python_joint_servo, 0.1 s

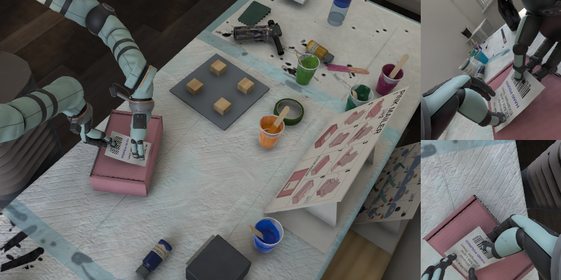R joints 99 28 -104 101 -132 67 71, 488 8 107, 81 22 -55, -53 -15 -84, 0, tips 15 34 104, 18 41 105, 3 40 105. L joints 55 27 -39 78 87 -75 -4, 560 29 99, 1 -5 -100, -41 91 -5, 37, tips 12 -14 105, 18 -63 105, 3 -64 105. Torso joints 247. Base. Camera 931 -523 1089, -17 54 -82, 93 36 5
right.servo_j([1.733, 0.493, -1.817, 1.765, -2.310, 1.165, 1.241])
right.gripper.move(0.000)
right.move_thumb(0.015, 0.034, 0.104)
right.move_index(0.018, 0.041, 0.105)
right.move_middle(0.003, 0.040, 0.105)
left.servo_j([0.964, 0.463, -0.682, 1.360, 1.513, -1.301, -0.068])
left.gripper.move(0.037)
left.move_thumb(0.012, -0.014, 0.105)
left.move_index(0.018, -0.063, 0.105)
left.move_middle(0.003, -0.064, 0.105)
torso.move(0.247)
base.move(0.000, 0.000, 0.000)

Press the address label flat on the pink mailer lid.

right.servo_j([1.733, 0.493, -1.817, 1.765, -2.309, 1.164, 1.239])
right.move_thumb(0.018, 0.058, 0.091)
right.move_index(0.016, 0.025, 0.097)
right.move_middle(0.004, 0.035, 0.102)
left.servo_j([0.948, 0.448, -0.687, 1.342, 1.486, -1.271, -0.094])
left.move_thumb(0.012, -0.015, 0.105)
